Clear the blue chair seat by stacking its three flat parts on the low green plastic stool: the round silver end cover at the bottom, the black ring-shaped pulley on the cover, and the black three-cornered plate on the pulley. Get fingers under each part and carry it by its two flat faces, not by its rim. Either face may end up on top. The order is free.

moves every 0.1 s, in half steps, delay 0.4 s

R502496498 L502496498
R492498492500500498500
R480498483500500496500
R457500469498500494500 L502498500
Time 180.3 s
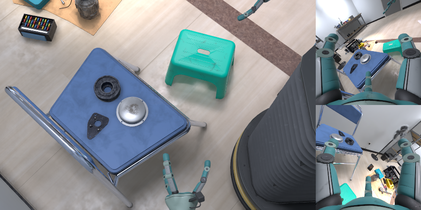C567 R559782467403507475474488596142t500418647i571541647m429541647e630710496 L510791321497507600600499503142t500582647i571459647m429459647e576757263

R435502452498500488500
R414504437496500484500
R400504429497500482500
R396506427497500482500
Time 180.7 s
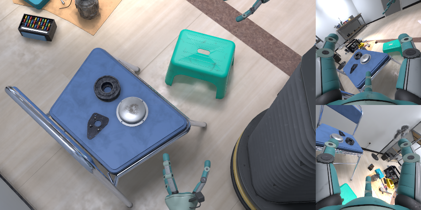C567 R556782465404509475474489596142t500418647i571541647m429541647e630711496 L510791321497507600600499503142t500582647i571459647m429459647e576757263

R394506425497500480500
R394506425497500480500
R394504423495500480500
R394504421495500480500
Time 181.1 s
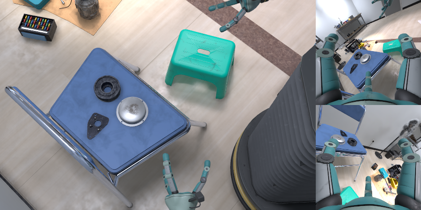C567 R541784455405517475474493596142t500418647i571541647m429541647e630716495 L510791321497507600600499503142t500582647i571459647m429459647e576757263

R394504421495500480500
R392506421497498480500
R394506423497500480500
R394506423497500480500
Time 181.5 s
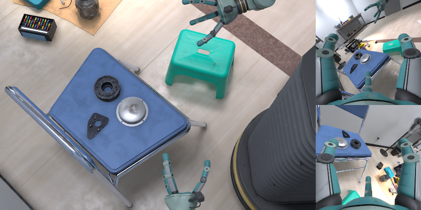C567 R519786440407528475474500597142t500418647i571541647m429541647e623733489 L510792322497507600600499503142t500582647i571459647m429459647e576757263

R394506423497500478500e364490446
R398506427497500480500e358466444
R406504433497500482500e356438442
R422502446496500486500e370426442
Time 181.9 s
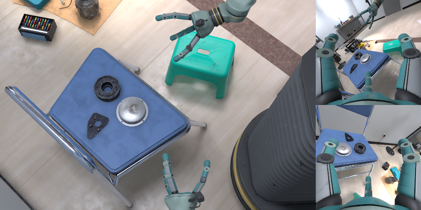C567 R500788426411538474474506596142t500418647i571541647m429541647e603739482 L510792321497507600600499503142t500582647i571459647m429459647e576757263

R439498458498500488500e396430447
R459498475e429448458
R480498487
R494496496500500498500
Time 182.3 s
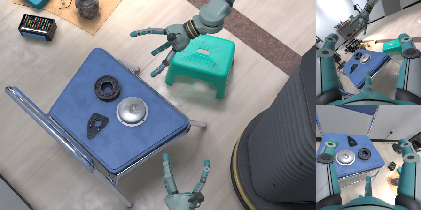C567 R484790414416546473475511596142t500418647i571541647m429541647e584734475 L510792321497507600600499503142t500582647i571459647m429459647e576758263

R502498498
R502496498
hold
hold
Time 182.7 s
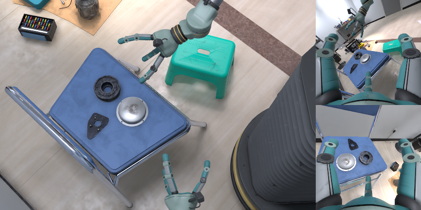C567 R477791410418550473475512596142t500418647i571541647m429541647e570724467 L510792321497507600600499503142t500582647i571459647m429459647e576757263

hold
R504494498
hold
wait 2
R502496500 L504496500
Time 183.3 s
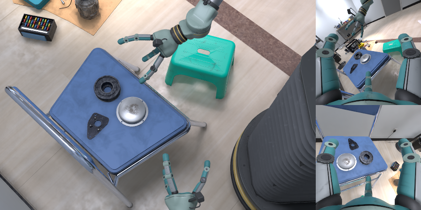C567 R477791410418550472475512596142t500418647i571541647m429541647e570724467 L510792321497507600600499503142t500582647i571459647m429459647e576757263

R500494494504496502500
R495492480510488506500
R485488454522472515500
R478486425535452523500
R475482397549434531500
R476482377565418538500
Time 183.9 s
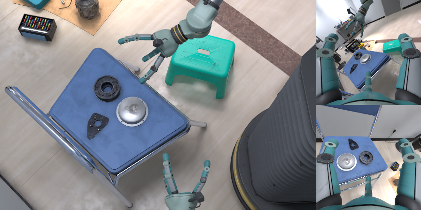C567 R477790409418550472474511596142t500418647i571541647m429541647e569724467 L510792321497507600600499503142t500582647i571459647m429459647e576757263

R480488365579406546500
R486494366592394553500
R492506378604386555500
R489510402616384557500
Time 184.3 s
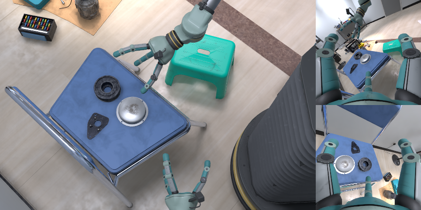C567 R473788398421546461451489587142t500418647i571541647m429541647e565723462 L510792321497507600600499503142t500582647i571459647m429459647e576757263

R482510433626384560500
R467500467632388560500e452444379
R448482498634398556500
R431458524633412552500
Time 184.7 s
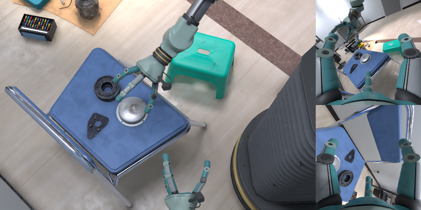C567 R470788374438552441426437523142t500418647i571541647m429541647e553718446 L510792321497507600600499503142t500582647i571459647m429459647e576757263

R421430538627424548500
R421408542617438543500
R429400540601454537500
R441404530581468530500
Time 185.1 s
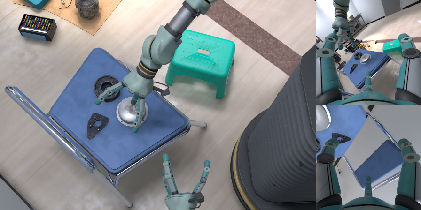C567 R464789367453578460479446419142t500418647i571541647m429541647e542704420 L510792321497507600600499503142t500582647i571459647m429459647e576758262

R459422521557480522500
R478450513534490513500
R494476508
R502492504504500502500
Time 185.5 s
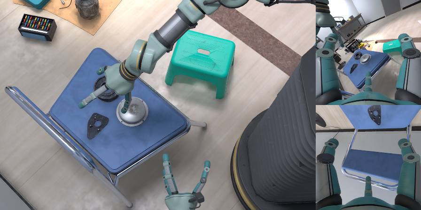C567 R449774375440580497521512403142t500418647i571541647m429541647e541695406 L510792321497507600600499503142t500582647i571459647m429459647e576758262

hold
hold
hold
hold
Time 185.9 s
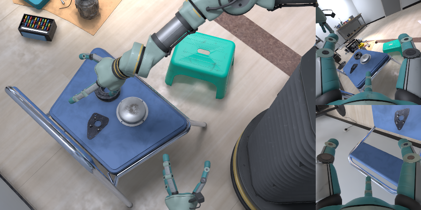C567 R444765377434574509525533409142t500418647i571541647m429541647e541693402 L510792321497507600600499503142t500582647i571459647m429459647e576758262

R506498502
hold
R506498504
hold
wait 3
